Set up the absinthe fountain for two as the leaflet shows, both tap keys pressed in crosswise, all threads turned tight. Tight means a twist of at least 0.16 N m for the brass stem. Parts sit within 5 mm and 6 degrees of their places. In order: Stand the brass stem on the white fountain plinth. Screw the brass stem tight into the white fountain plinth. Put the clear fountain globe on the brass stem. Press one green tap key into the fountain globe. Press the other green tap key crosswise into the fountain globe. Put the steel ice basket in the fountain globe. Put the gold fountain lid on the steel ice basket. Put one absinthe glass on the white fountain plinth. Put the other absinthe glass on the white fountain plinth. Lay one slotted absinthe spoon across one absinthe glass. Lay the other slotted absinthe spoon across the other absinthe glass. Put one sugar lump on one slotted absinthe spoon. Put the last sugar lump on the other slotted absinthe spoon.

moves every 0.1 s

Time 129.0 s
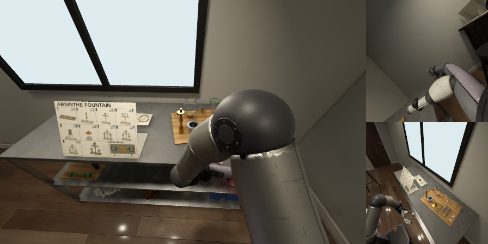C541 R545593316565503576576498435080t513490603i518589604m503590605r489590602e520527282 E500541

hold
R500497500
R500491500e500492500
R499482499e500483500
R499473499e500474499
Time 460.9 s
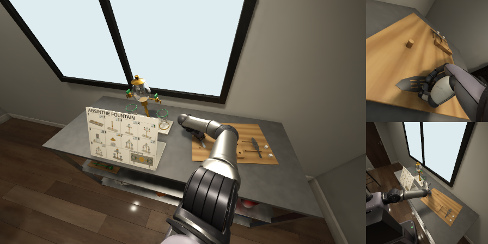C546 R526671380508599514592498460001t515531587i515551591m505537558r491534551e543600329 E439546

Rm500500502
hold
R501502498t499494503i499504501m500500502r500500502
R503502497t499490504i499507501m500500502
R504502497t499490505i499508501m500500502r500499502
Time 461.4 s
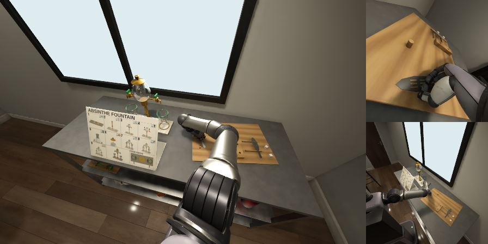C546 R526671380508599514592499460003t515528587i515552591m505537561r491534554e544600329 E439546

R504502497t499488504i499511501
R504503497t499488504i499511501m500500501
R504503497t499488503i498511501
Rt499490502i498508501
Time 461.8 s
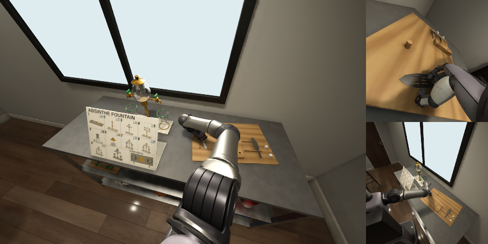C546 R527671379508599515591498460016t514520589i514560591m505537562r491533555e544599329 E439546

hold
hold
Rt499494502
Rt499495502i499503502
Ri499502502
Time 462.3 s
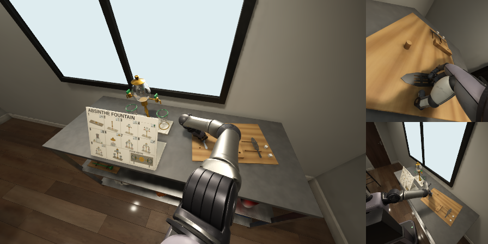C546 R528670379508599515592499460021t514516590i514564590m505537562r491533555e545598329 E439546

hold
Ri499501502
hold
Rt499496501i499501502
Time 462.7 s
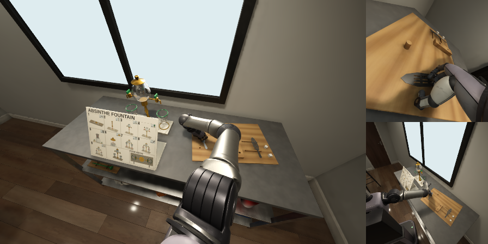C546 R528670379508599515592499460021t514516590i514563591m505537562r491533555e545598329 E439546

Ri499501502
R499503499499500500500t499492501i499505502
R499500498501499504500
R498497498502497507500i499506502
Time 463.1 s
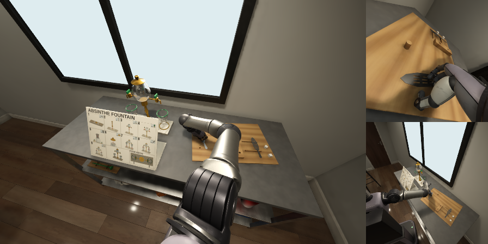C546 R528670379507599515592499460022t514515591i514563591m505537562r491533555e545597329 E439546

R498497496502490507500t499494501e517485495
R498496494501483506500t499497500i499505501e520490491
R498497493501477505500t500506500i501493498m500500499r500500499e522496487
R499497492501474503500t501518497i503483494m500500497r500500498e523501484
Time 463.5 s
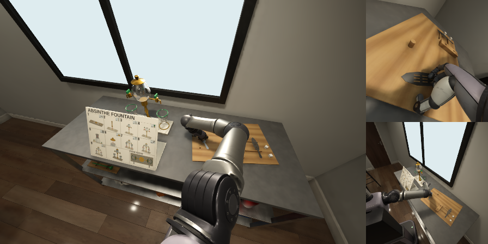C546 R527669377497599517596508474029t513509592i513565592m505537562r491533555e551594326 E439546

R499498493501473502500t503527493i505476488r500500497
R500498494500473501500t502523491i503483491m500500497
R500498494500473500500t501491501i497515505m500500503r500500502
R501499494500473500500t500480503i495525509m500500503
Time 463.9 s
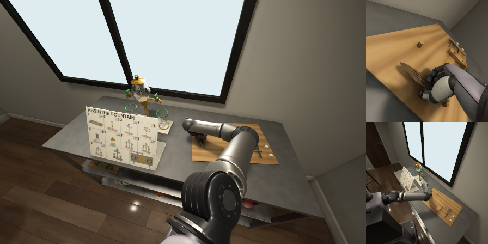C546 R527669376490598515599510503000t514531587i517546583m505537559r491533553e558594321 E439546

R501499494500473500500t499476504i494527508
R501499494500473500500t500488501i496520502
R502499494500473500500t500499500
R502500494500473500500t499504499i497508501
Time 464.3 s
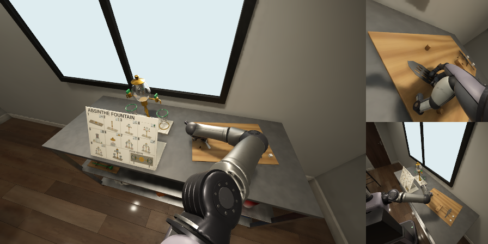C546 R527669374486598512595510529033t514509591i512572591m505537562r491533555e564594316 E439546

R503500494500473500500t499505500i498503501
R503499495499475502500i499500501
R503495497496481507500i499497501
R502491498492488513500i499495501
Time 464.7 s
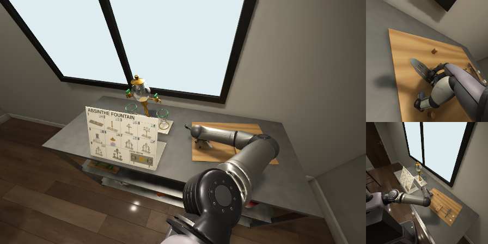C546 R528668372481598505581512557029t513514591i512574592m505537562r491533555e569592310 E439546

R501488499489493516500i499494501
R501488500490495515500i499494500
R500491500493497511500i500494499
Ri500495499
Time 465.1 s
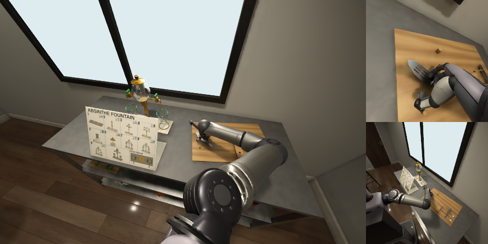C546 R528665372467594494574529560026t513514591i513568593m505537562r491533555e572592305 E439546

R499497500i500496499
hold
Ri499498499
hold
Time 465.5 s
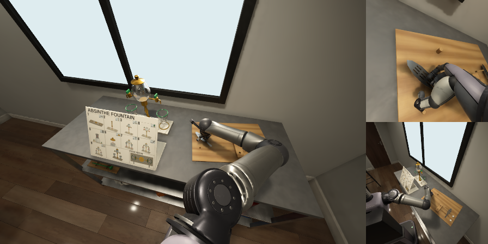C546 R528664372464593492573534560023t513514591i513564592m505537562r491533555e572592305 E439546

Ri499500499
hold
R500497499
R502490500500501500500
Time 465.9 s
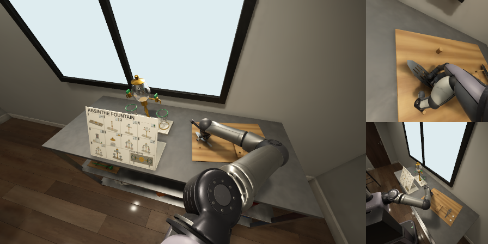C546 R528664372464593492573533560023t513514591i513564591m505537562r491533555e572592305 E439546

R508483501500503500500
R523480504500508500500e506500489
R539482507500513500500i499500500e507501486
R552486510500517499500e507502485
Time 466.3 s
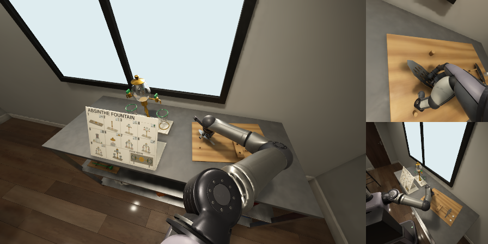C546 R532660373464593493575534556023t513514591i513564591m505537562r491533555e574592301 E439546

R558489511500519499500
R559492511500520500500i499501499
R558495511500520500500
R557497511500519500500
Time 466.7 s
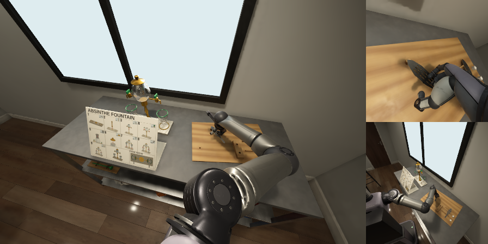C546 R553657377463593502586534537024t513514591i513565591m505537562r491533555e576592298 E439546

R555500510500519499500i499500500
R553503510501518499500
R551505510501518499500i499499500
R550507509500517499500i499499500
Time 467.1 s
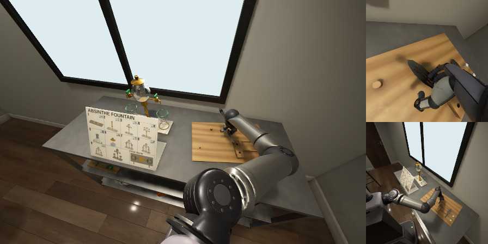C546 R570657381464593510592534519024t513514591i513565591m505537562r491533555e575593298 E439546

R549507509500516499500
R545507508500515499500i499499500
R539506507501513499500
R525503505501509499500
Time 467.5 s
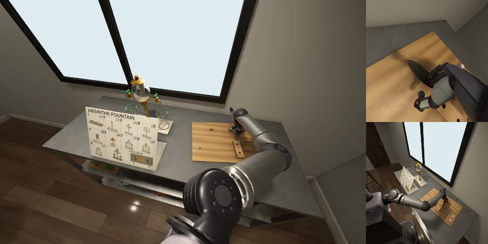C546 R585660384466593515594534503024t513514591i513565591m505537562r491533555e573593302 E439546

R513501502
hold
hold
hold
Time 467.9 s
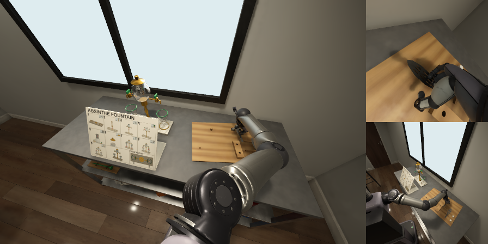C546 R589661385468593517594533499024t513514591i513565591m505537562r491533555e572594303 E439546

hold
R499504497500500499500
R498508495500500498500
R498513493500501497500
R498514492500501497500
